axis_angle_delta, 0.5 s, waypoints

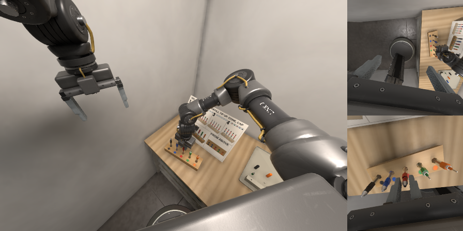R 462 -170 123, 1 0 -100, -79 -61 0, 19. L 431 119 543, -8 -2 -100, 25 -97 0, 110. Base. Camera 128 -20 785, 67 -17 -72, -24 -97 0

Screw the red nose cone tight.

right position: 0.0 0.0 0.1; rotation: 0.02 0.00 -1.00 0.4; gripper: 0.5
left position: 0.0 0.0 0.0
base: 0.0 0.0 0.0
